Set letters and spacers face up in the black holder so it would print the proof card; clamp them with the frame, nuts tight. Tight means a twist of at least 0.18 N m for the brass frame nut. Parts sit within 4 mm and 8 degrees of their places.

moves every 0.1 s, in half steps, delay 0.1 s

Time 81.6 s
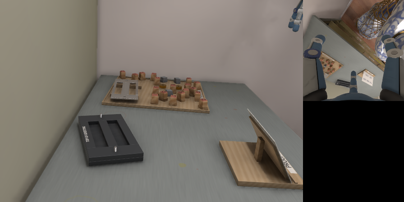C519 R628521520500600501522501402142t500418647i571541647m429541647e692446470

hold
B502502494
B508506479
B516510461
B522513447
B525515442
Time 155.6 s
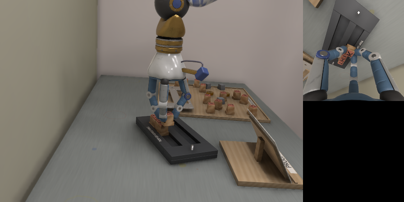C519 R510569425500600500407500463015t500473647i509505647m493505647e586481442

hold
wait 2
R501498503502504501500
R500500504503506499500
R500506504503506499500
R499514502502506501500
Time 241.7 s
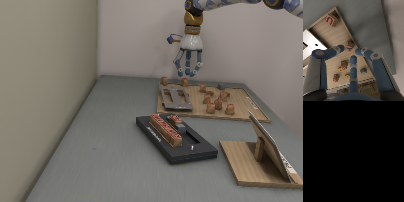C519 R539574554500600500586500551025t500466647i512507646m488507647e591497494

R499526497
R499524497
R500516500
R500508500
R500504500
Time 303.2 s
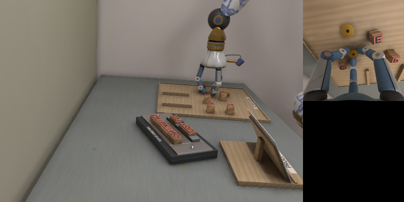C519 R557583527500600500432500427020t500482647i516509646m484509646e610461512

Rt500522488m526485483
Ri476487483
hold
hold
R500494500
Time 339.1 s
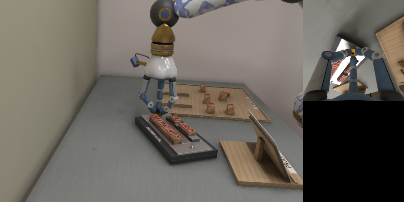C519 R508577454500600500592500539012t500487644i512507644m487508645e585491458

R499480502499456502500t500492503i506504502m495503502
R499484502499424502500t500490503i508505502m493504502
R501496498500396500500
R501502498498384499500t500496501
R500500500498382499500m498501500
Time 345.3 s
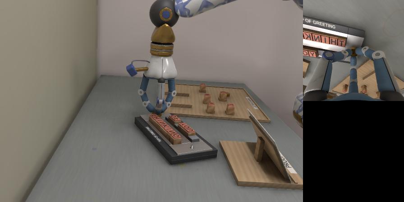C519 R507577453499600500495500600013t500487644i514506644m487507645e584490463

R499514502501508498500
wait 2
R499512502t500520487i471486478m527484478
R499506502t500507495i485494491m513492491
R499494502t500491501i503504500m495502500
R501480503500502500500t500485503i510508502m488507502
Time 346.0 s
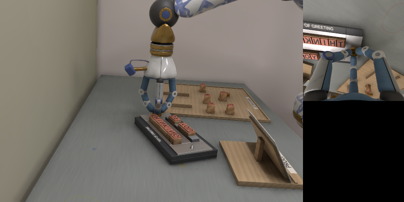C519 R507577454500600500499500600013t500487644i515505644m487507644e584490463

R509470510500494500500t500483504i512510503m486508503
R523470524500482500500t500490502i509507502m490506502
R543482550500460500500t500497500i503503501m496502501
R566490572500438500500t500501500
R581496589500424500500t500501500m501500500
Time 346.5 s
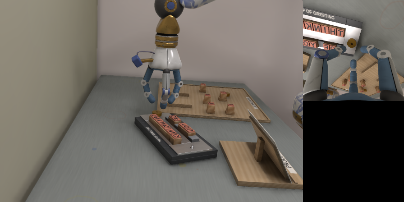C519 R514571461500600500479500598041t500471647i524515646m475514647e591477469

R585498595498418499500i500499500
R588500598499416497500
R588500598501414498500
R588500596501414498500
R588498598501416498500
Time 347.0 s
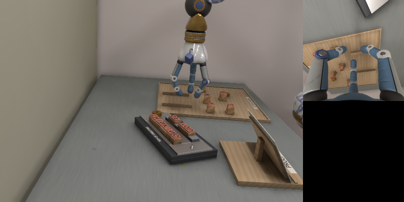C519 R536571486499600500417500556040t500472647i525514647m476514647e604460485

R588498598500416500500
R588500598498414499500
R586500597499416497500
R583500594501418498500
R574504584501426498500
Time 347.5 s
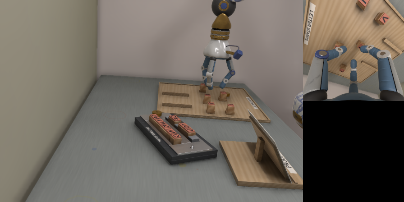C519 R559571512500600499401499483040t500472647i525514647m476514647e619452500

R562508570500438500500
R543510550501456498500
R527510530501474498500
R514508514501488498500
R504506506
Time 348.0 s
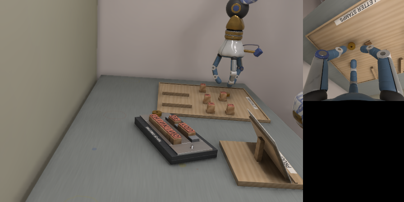C519 R571573526500600500417500444040t500472647i525514647m476514647e623452506

hold
hold
hold
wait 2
R500502500500502500500
R500506500500506500500
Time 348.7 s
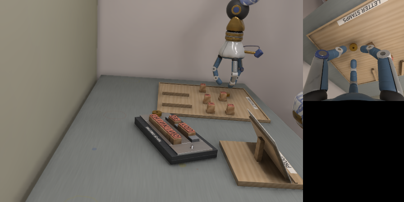C519 R571574526501600500417500444040t500472647i525514647m476514647e623452506

R500514500500510500500
R500524500499510502500
R500530500
R500530500502502501500
R500526500
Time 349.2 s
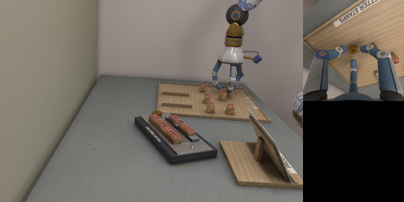C519 R571580527500600500414500449040t500472647i525514647m476514647e619454508

R500520500500500500500
R500512500
hold
R500500500
hold
hold
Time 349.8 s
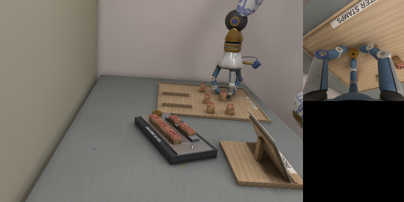C519 R571583527500600500414500449040t500472647i525514647m476514647e617455509

hold
Rt500506500i495497500m505497500
Rt500512500i490495500m510494500
Rt500512500i489494500m511494500
Rt500503499i496498499m504497499
Rt500512494i484491491m516491491
Rt500522487i472484480m528484480
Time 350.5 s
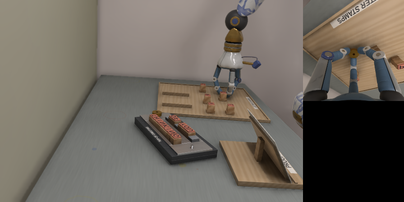C519 R571583527500600500414500449023t500481647i518510647m483510647e617455509

Rt500529482i466481473m534481472
hold
Ri466481473m533480473
hold
hold
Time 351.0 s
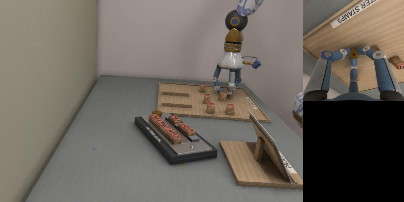C519 R571583527500600500414500449019t500483645i516509646m485510645e617455509

R500496500
R500488500
R500476500
R500464500
R501456498
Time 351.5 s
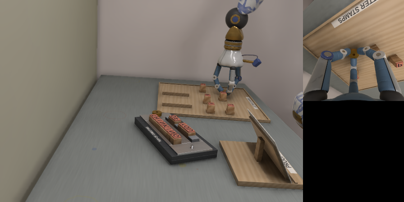C519 R571580527500600500414500449019t500483645i516509646m485509645e620453507

R498456495500498500500
R490464477500490500500
R479474451500480500500
R468486418500468500500
R458494395500460500500
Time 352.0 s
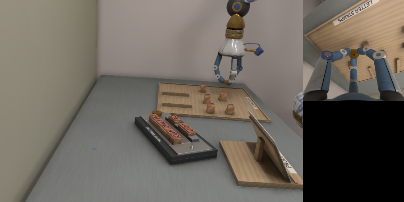C519 R568570519500600500420500441019t500483645i516509646m485509645e624450502

R454498380500454500500
R451500375498452499500
R451500375498450499500
R451500377498450499500
R453500377499452502500e456522476
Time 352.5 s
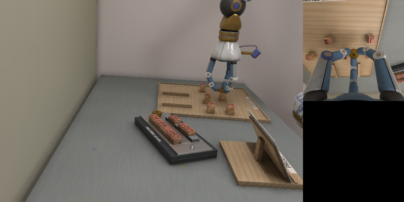C519 R556570487501600501452501412019t500483645i516509646m485509645e615454493

R453500375499452502500
R453500377497452501500
R451502375498450499500
R451500375497450501500
R451500375499452502500
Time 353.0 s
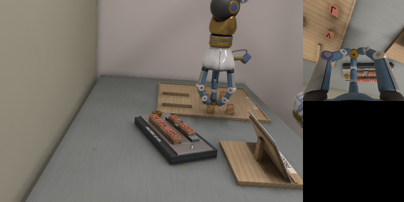C519 R543570454501600501495501400019t500483645i516509646m485509645e601463484

R453500377499452502500
R451500377497452501500
R453500382497452501500
R456500390499456502500
R464500408499464502500
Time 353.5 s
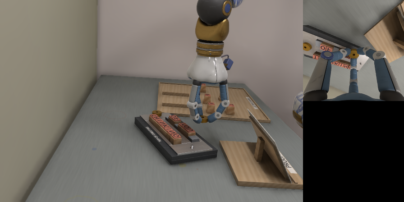C519 R531570421501600500538500408019t500483645i516509646m485509645e588480468

R474500431497474501500
R483500461497484501500
R492500482499492502500
R496498494
hold
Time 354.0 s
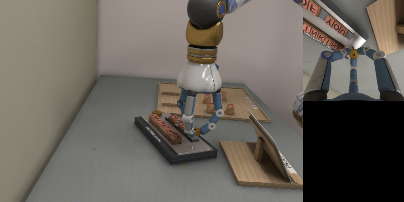C519 R526570408500600500554500416019t500483645i516509646m485509645e586489460

R500500500499500502500
hold
hold
hold
R499500502
R499504502
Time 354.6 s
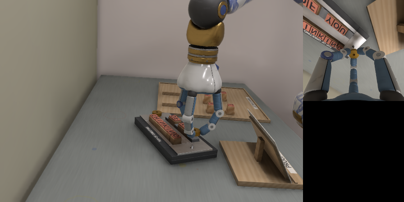C519 R526570408500600500554500416019t500483645i516509646m485509645e586488460

R497512501
R497518501
R499522502
R499522502
R500518500
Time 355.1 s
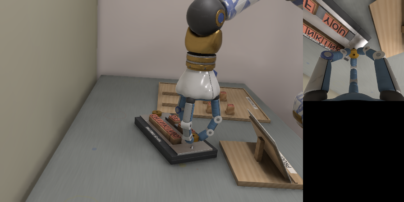C519 R526575409500600500554500416019t500483645i516509646m485509645e585490460

R500514500
R500510500t500526484i466480472
R500506500500506500500
R499502502500530500500
R499502502500560500500
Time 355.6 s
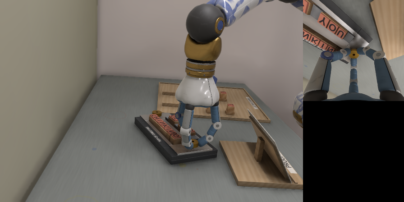C519 R526577408500600500546500411019t500484645i516509646m485510645e585491460

R499502502500590500500
R499502502500612500500
R499502502502622501500
R501502503503618499500m531479474
R499502502500592500500
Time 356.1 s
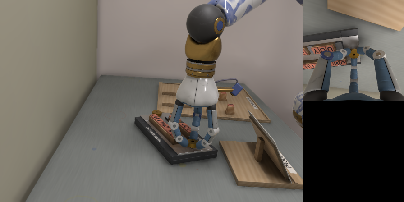C519 R526577408500600500455500411019t500483645i517508646m486510645e588489455

R499502502500562500500
R499502502500532500500
hold
hold
Rt500521489i471486481m524483483
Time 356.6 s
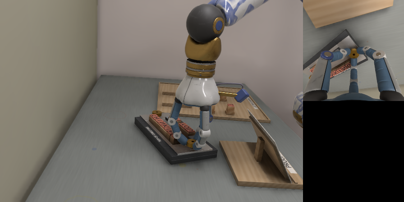C519 R526577408500600500431500427019t500483645i517508646m486510645e588489454

Rt500507497i489495495m509494496
Rt500499500i500500501m500500501
Rt500499500i501500500m499501500
Rt500499500i501500500m499501500
Ri500500499m499500499
Rt500499499
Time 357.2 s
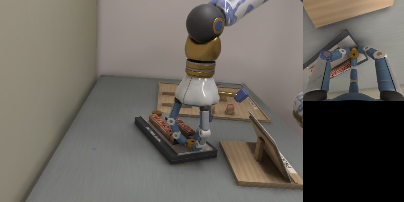C519 R526578409500600500431500427024t500481646i520509647m484511646e588489454

hold
R500498500500498500500
R500490500500486500500
R500482500500468500500i498500499
R500480500500438500500t500501500
R500484500500410500500
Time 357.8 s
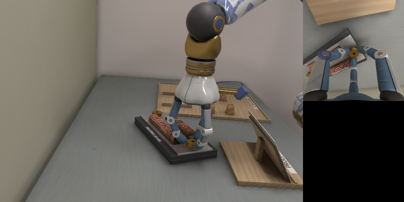C519 R526575409500600500445500417025t500480645i519509646m483511645e588488455

R500490500500396500500t500499501i500501501m498500501
R500496500498392499500t500498501i501501501
R500500500498392499500t500497501i501501501m497501501
R500500500500392500500t500498501
R501500498500392500500i501501500
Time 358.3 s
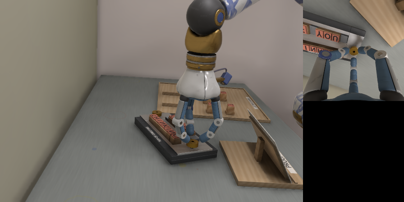C519 R526574409500600500536500407027t500478646i519510646m481511646e586489459

R501500498498392499500
R500500500498390499500
R502500501498390499500
R502506501500396500500
R501510498499408502500
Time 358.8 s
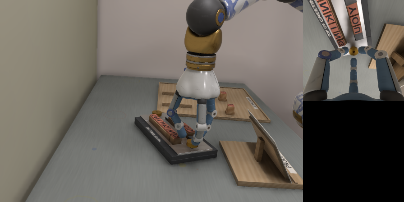C519 R526574408500600500598500479029t500478647i520511646m481512646e583492463

R500512500497438501500
R500510500498468499500
R500506500500488500500
hold
R500498500
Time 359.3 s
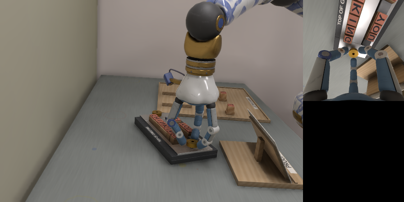C519 R526576408500600500598500519029t500478647i520511646m481512646e582493464

hold
Rt500503500i498499500m502498500
Rt500505500i496498500m504497500
Rt500505500
Rt500505500i496498500m504498500
Rt500505498i494497498m507496497
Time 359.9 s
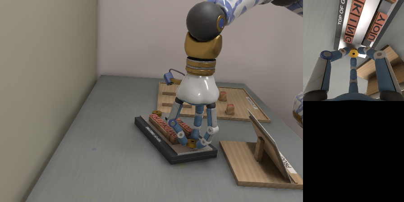C519 R526576408500600500598500518023t500481647i517510647m483510647e582493464

Rt500516492i481489489m520488488
R500500500500502500500t500525485i471483478m530482477
R500500500500518500500t500519489i477487485m524486484
R499504502500538500500t500511494i483491489m518490489
R500504500501572498500i483490489m519490488e501500496
R500504500503600499500t500512493i482489488m520490487
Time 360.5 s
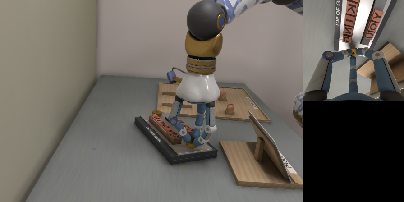C519 R526576408500600499600500499012t500488644i513508645m486507645e583493463

R500504500503616499500t500513492i481489487m521489486
R499504502502620501500t500514492i480488486m522489485
R497504501502620501500i479488486m523488485
R497504501501620498500t500515491i478487485m524488484
R497506501501620498500t500516491i477487484m525487483
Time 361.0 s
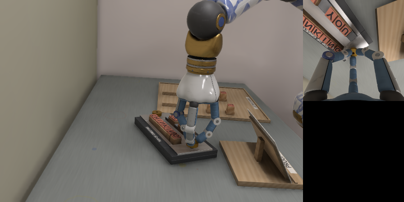C519 R526576408500600500550500413012t500488644i513508645m486506645e585490459

R499506502502622501500
R499506502502622501500
R497506501503620499500i478487484m524488484
R497506501503620499500
R499506502502620501500
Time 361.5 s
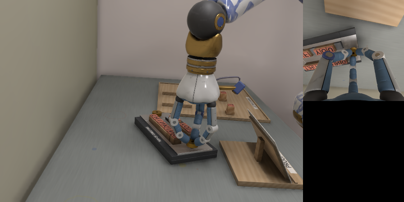C519 R526576408500600500447500415012t500487644i513507645m486506645e588488454

R499506502500620500500
R499506504500620500500
R499506502503620499500t500515491i479488485m523489484
R499506502503620499500
R499506502502620501500
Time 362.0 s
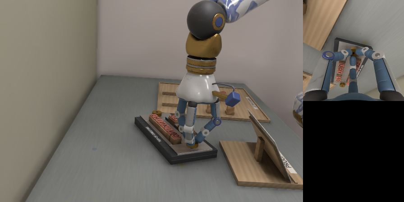C519 R526576408500600500400500507012t500487644i513507645m486506645e591488449

R499506502502622501500
R499506502500622500500
R499506502500620500500
R499506502502620501500
R497506501503620499500
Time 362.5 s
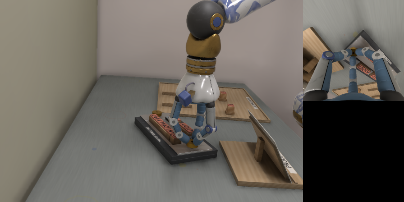C519 R526576408500600499459500591012t500487644i513507644m486506645e595488444

R497506501503620499500
R497506501502620501500
R497506501502614501500t500516491i478487485m524488484
R497506501502604501500
R497506501502574501500
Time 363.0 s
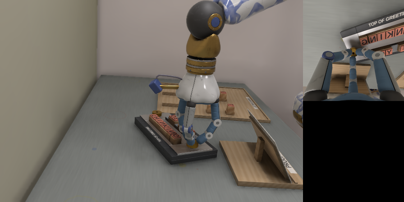C519 R526576408500600500559500581012t500488644i513508645m486506645e597489439

R497506501500544500500
R497506501500520500500
hold
hold
R497498501t500514492i479488486m523489485
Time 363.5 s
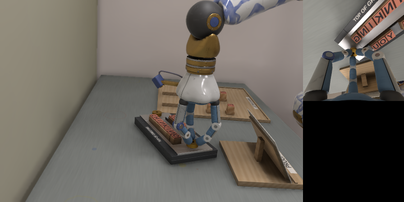C519 R526576408500600500579500561012t500488644i513508645m486506645e597490438

R497492501500498500500t500509495i485491491m517492490
R497488501500480500500t500498500i497498498m505499498
R497486501499458502500t500491502i506503501m496505501
R499488502499424502500t500489503i508504502m494505501
R499496502500398500500
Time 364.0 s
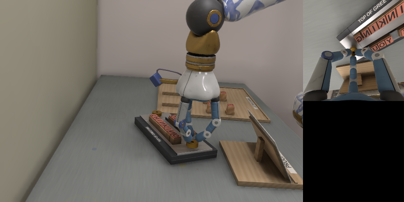C519 R526574408500600500557500582020t500481646i515509645m485509645e597488440

R500500500500386500500t500496501m496503501
R500500500498382499500
R502500501498382499500
R500500500498382499500
R500500500500382500500
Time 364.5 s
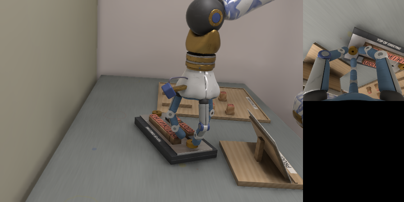C519 R526574408500600500456500590029t500477647i520512647m481512646e594487445

R500498500500382500500e485498526
R502500501498382499500
R499500502498382499500
R500500500498384499500
R501498498498384499500
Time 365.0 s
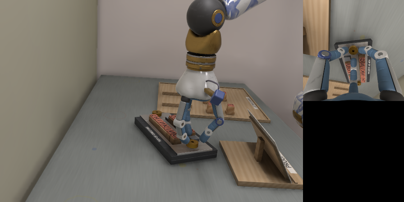C519 R526574408500600500400500504029t500477647i520512647m481512646e591487451

R502498501498382499500
R502500501500382500500
R500500500500382500500
R500500500498382499500
R500500500498382499500
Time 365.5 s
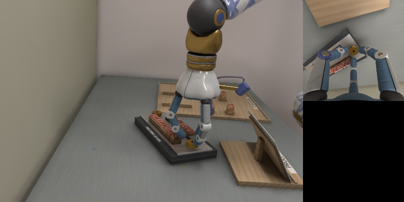C519 R526574408500600500449500414030t500477647i520512647m481512646e588488456

R500500500498382499500
R500500500500382500500
R500500500500384500500
R500500500498384499500
R500500500498382499500
